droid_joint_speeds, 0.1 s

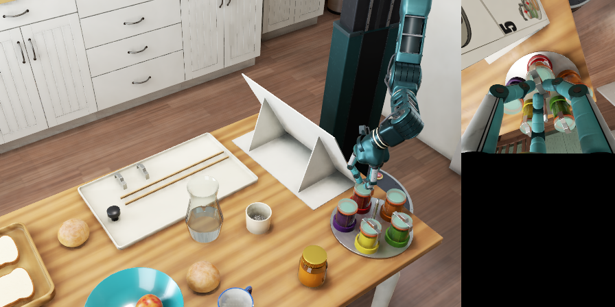R joints 37 41 62 -41 -106 -91, 436 -356 120, 0 0 -100, 73 68 0, 14, tips 0 -14 152, 15 9 152, -14 8 152. Torso joints 678. Base. Camera 1288 -1144 1155, -70 30 -65, 39 92 0

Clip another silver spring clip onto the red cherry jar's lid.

[0.01, -0.01, -0.20, 0.04, 0.17, 0.13, 1.00, 0.000, 0.000, 0.000, 0.000, 0.000, 0.000, 0.000, 0.000, 0.000, 0.000, 0.000, 0.000, 0.00]
